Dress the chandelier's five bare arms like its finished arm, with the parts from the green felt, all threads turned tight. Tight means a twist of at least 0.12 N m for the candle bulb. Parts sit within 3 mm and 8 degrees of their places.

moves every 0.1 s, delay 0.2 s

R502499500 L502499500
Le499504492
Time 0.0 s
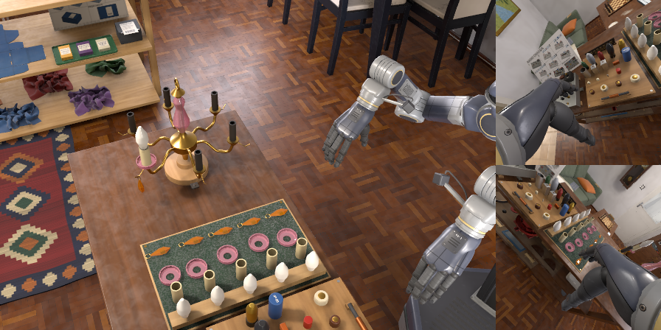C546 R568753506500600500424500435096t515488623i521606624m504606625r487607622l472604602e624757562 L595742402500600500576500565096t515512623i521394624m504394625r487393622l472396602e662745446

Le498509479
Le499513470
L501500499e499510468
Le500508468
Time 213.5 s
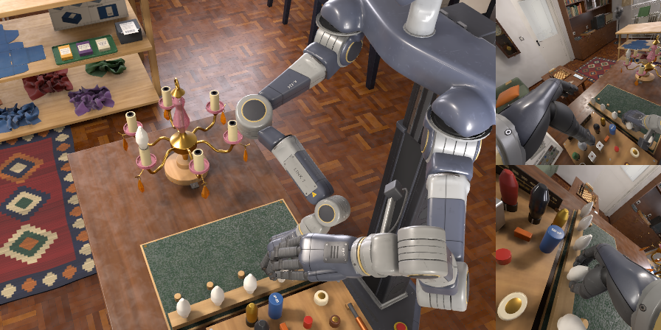C546 R521793435500600500402500481028t515526624i524569625m506569625r490540564l478539558e502716499 L526698382487591540599516495096t515512623i521394624m504394625r487393622l472396602e592720383

R500498501r500500497l500500498
R500494501r500500497l500500498
R500487501
R499480502i499493498r500501497l500501498
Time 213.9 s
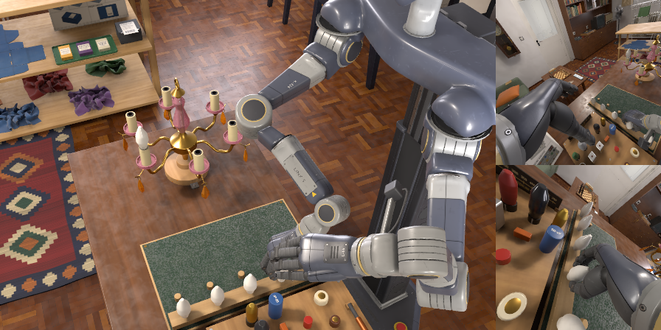C546 R521793435500600500402500481028t515526624i524568625m506569625r490540560l479540555e502715499 L526698382487591540599516495096t515512623i521394624m504394625r487393622l472396602e592720383

R497474504500499500500e491485504
R488468509500495500500e483479513
R479464514500491500500r499501499l500501498e476475525
R472464517500486500500e473474536
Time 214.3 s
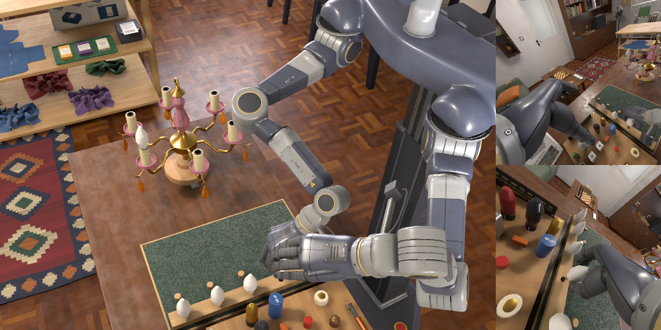C546 R519783436500600500402500480028t515526624i524568625m506568625r490541557l479541552e500711500 L526698382487591540598516495096t515512623i521394624m504394625r487393622l472396602e592720383

R470466519500483500500e474473543
R470470520500483500500r500502499e478474546
R470472519500482500500e483476548
R471474519500482500500e487477549
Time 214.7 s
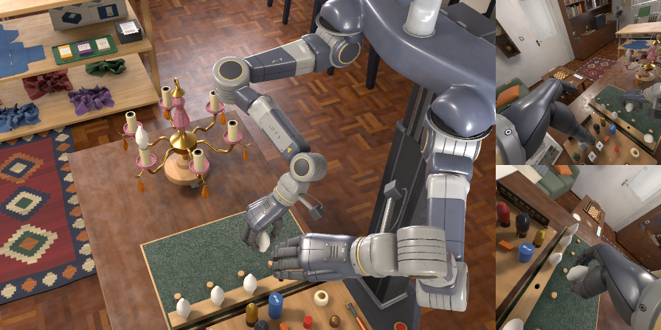C546 R506768444500600500409500459028t515526624i524568625m506568625r490541556l478542551e488700515 L526698382487591540599516495096t515512623i521394624m504394625r487393622l472396602e592720383

R472476520500482500500e492479551
R473477521500482500500e496481552
R473477523500482500500e501481550
R475479525500482500500e505483548
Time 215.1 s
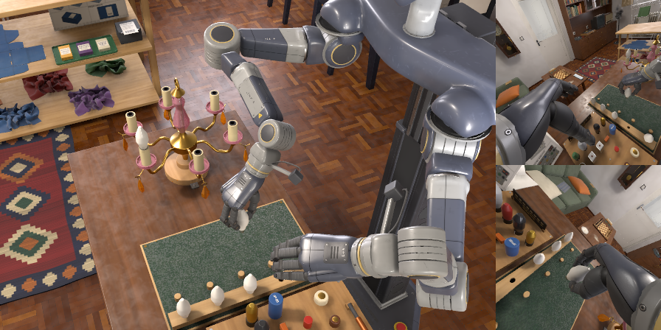C546 R493756452500600500424500435028t515526624i524568625m506568625r490543556l478542551e482689537 L526698382487591540599516495096t515512623i521394624m504394625r487393622l472396602e592720383

R477480527500482499500
R478482529500482499500
R479483531500482500500
R481485533500482501500
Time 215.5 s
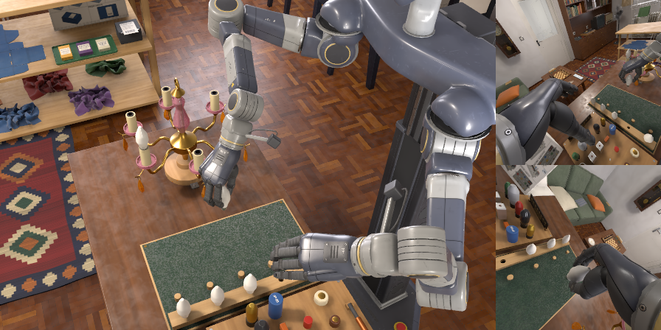C546 R482747463500600500445500417028t515526624i524568625m506568625r490543556l478542551e484681559 L526698382487591540598516495096t515512623i521394624m504394625r487393622l472396602e592720383

R482486536500482501500
R484488539500482500500e517512536
R487490541500482500500e517515531
R488491543501482500500
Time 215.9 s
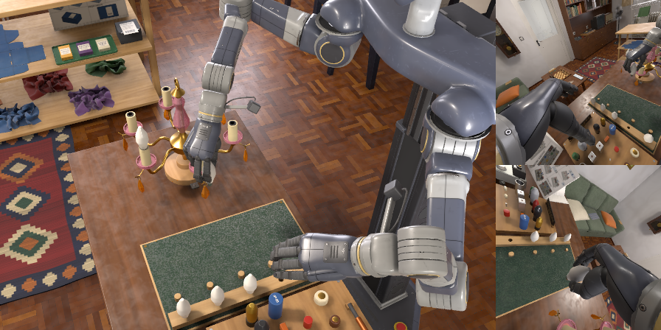C546 R473741478499600500469499405028t515526624i524568625m506568625r490543556l478542551e490682578 L526698382487591540599516495096t515512623i521394624m504394625r487393622l472396602e592720383

R488493545501482500500
R489497542500483500500
R491501537500487499500e510514511
R494505525501492499500e505506505
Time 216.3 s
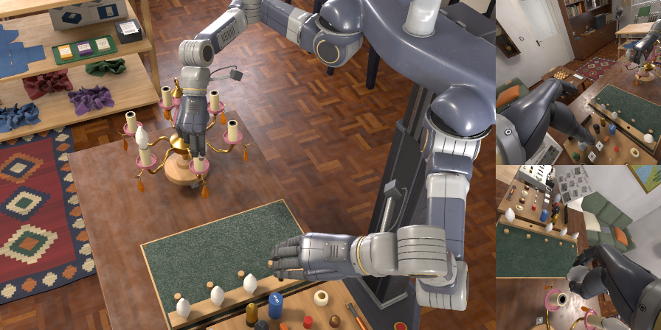C546 R467737497499600499496499400028t515526624i524568625m506568625r490543556l478542551e498690592 L526698383487591540599516495096t515512623i521394624m504394625r487393622l472396602e592720383

R497507513
R500505505
hold
R501500501
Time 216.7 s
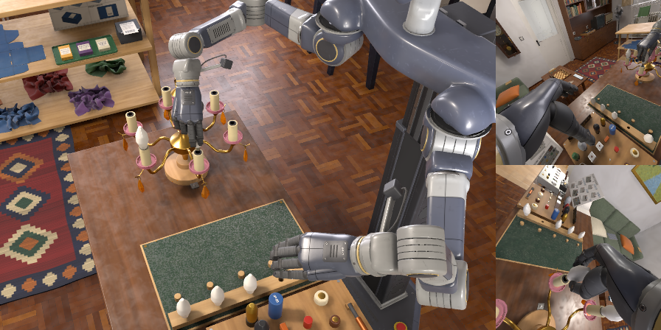C546 R464739506500600499506499400028t515526624i524568625m506568625r490543556l478542551e502694596 L526698383487591540599516495096t515512623i521394624m504394625r487393622l472396602e592720384

hold
hold
R500502500
R500504500
R501504500
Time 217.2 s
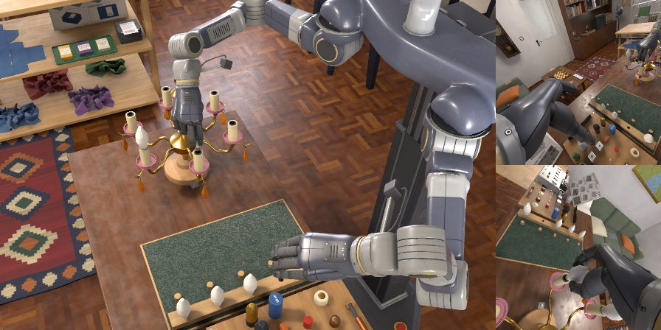C546 R464740506500600500506500400028t515526624i524568625m506568625r490543556l478542551e502694596 L526698383487591540599516495096t515512623i521394624m504394625r487393622l472396602e592720384

R501503501
R501504501
R501505501
R501504500
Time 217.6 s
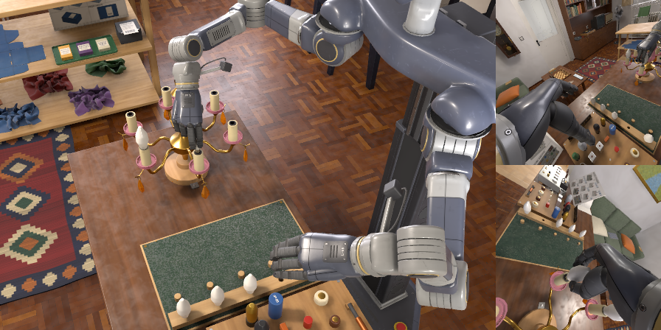C546 R464742506500600500506500400028t515526624i524568625m506568625r490543556l478542551e502695596 L526698383487591540599516495096t515512623i521394624m504394625r487393622l472396602e592720384

R501503500
hold
hold
R501501500500508500500t501515496i499492498m500493498
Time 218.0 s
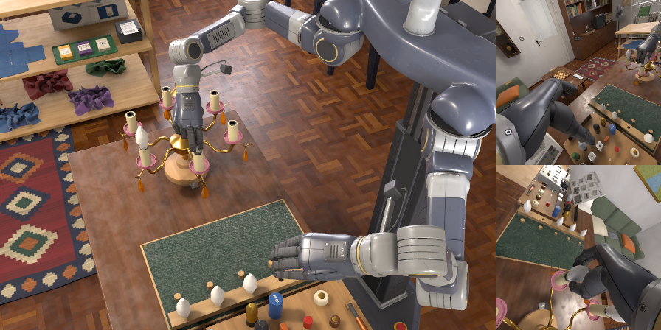C546 R464744506500600500506500400028t515526624i524568625m506568625r490543556l478542551e502697596 L526698383487591540599516495096t515512623i521394624m504394625r487393622l472396602e592720384

R501501500500518500500t501521494i499490497m500490497e506490507
R501500500500527500500t502522494e509477511
R501500500500533500500i498489498m499490497e510467510
R501500501500535500500t503523494
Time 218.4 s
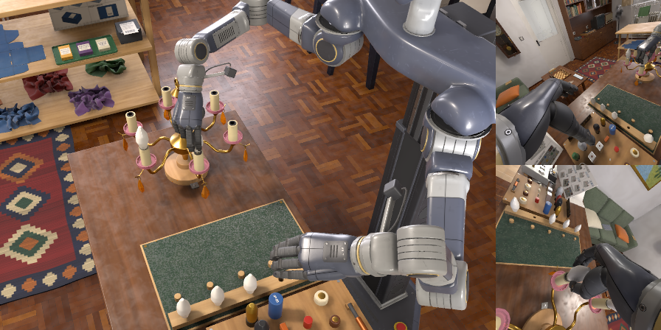C546 R464744506500600500487500401027t514526624i524567625m506568625r490543556l478542551e504695598 L526698383487591540599516495096t515512623i521394624m504394625r487393622l472396602e592720383

R501501501500534500500t503523493
R501501500500533500500i499489497e497481493
R501501500500533500500e492505493
R501501500500536500500e486513489
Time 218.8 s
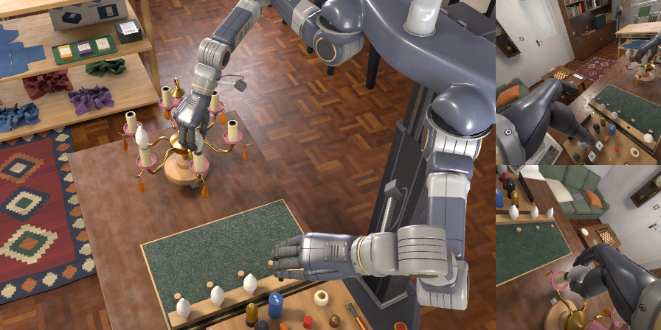C546 R464744506500600500439500420026t515526624i524568625m505568625r490543556l478542551e507680600 L526698383487591540598516495096t515512623i521394624m504394625r487393622l472396602e592720383

R501501500500540500500
R500500500501543500500
R500500500501548500500e468496460
R500500500501552500500
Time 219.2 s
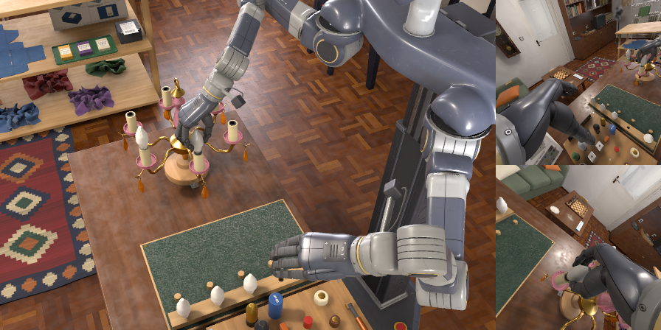C546 R464744506501600499406500466026t514527624i525567625m505568625r490543556l478542551e502682595 L526698383487591540599516494096t515512623i521394624m504394625r487393622l472396602e592720383

R500500501501554500500e469505446
R500501501501555500500e476495446
R500501501501555499500e485476445
R501500502501554499500e493467448
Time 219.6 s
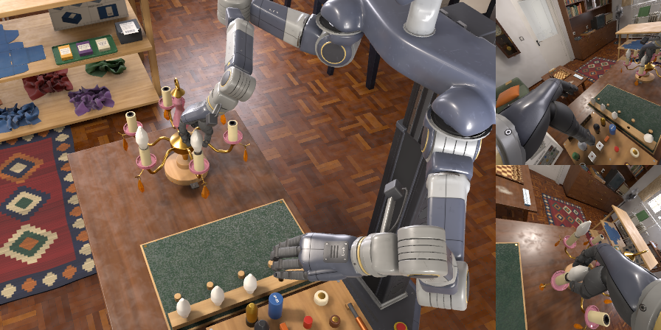C546 R464744506500600499410501543026t514526624i525567625m505567625r490543556l478542551e489682575 L526698382487591540599516495096t515512623i521394624m504394625r487393622l472396602e592720383

R501500502501554499500e498469452
R500500502501552499500t503516496i498493498m500493498e500480461
R501500502501539499500t501505499i499498499m500498499e501490474
R501500502500522499500t500499500i500501500m500501500e502493484
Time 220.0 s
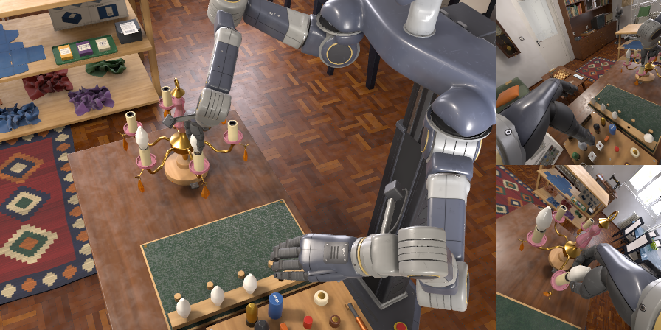C546 R464744506500600500470500595026t514526624i524567625m505567625r490543556l478542551e485669554 L526698382487591540599516495096t515512623i521394624m504394625r487393622l472396602e592720383

R501500502500502499500t500498500i501502500m500502500
R501500502500484499500t501497500i500503500m500503500
R502500502500465499500t501497500i500504500m500504500e500503517
R502499501500452500500m500502500e498513531
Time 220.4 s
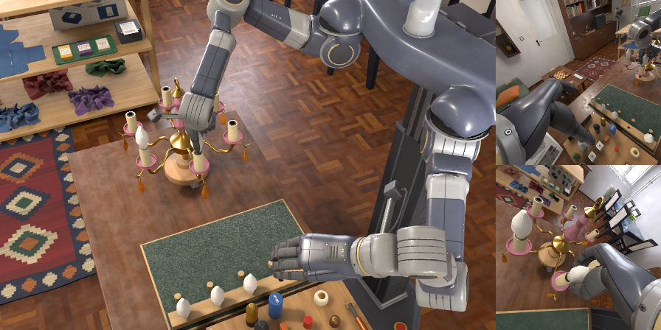C546 R464744506500600500491500600031t513523624i525569625m505569625r490543556l478542551e486665546 L526698382487591540599516495096t515512623i521394624m504394625r487393622l472396602e592720383

R501500501499447500500m500501500e499523541
R501500501499447500500i500501500m501501500r500499502l500499501e504525547
R501500501499447500500t501499500r500498506l500498505e511522552
R501500501499446500500i499501500r500498505l500499504e518520553
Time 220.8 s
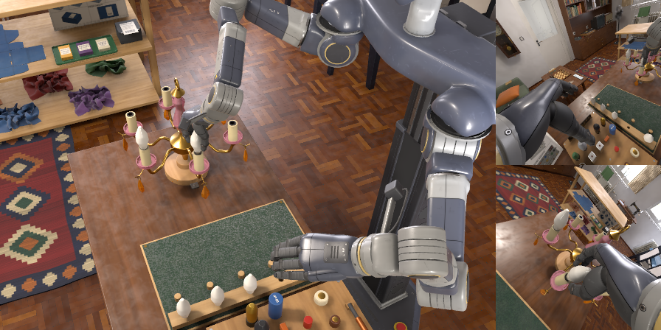C546 R464744506501600500427501568036t514521624i524572625m505572625r490543556l478542551e486670559 L526698382487591540598516495096t515512623i521394624m504394625r487393622l472396602e592720383

R501499501499446500500r500498504l501499506
R501499501499448500500r500498503e530506548
R501500501499453501500r500499503l501499504
R501501501499458500500l500500502e525502529
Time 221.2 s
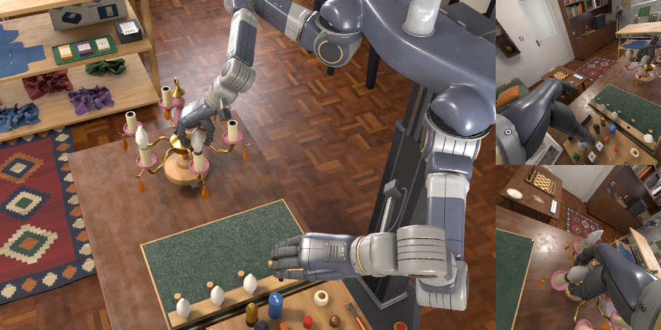C546 R464744506501600500400501492038t515520624i524573625m506573625r490540562l478539557e494678583 L526698383487591540599516495096t515512623i521394624m504394625r487393622l472396602e592720383

R501501501499461499500r500500502l500500501
R500500501499465500500r500501502
R500499500499467500500
R500499501499466500500t500505500i500496500m500495500
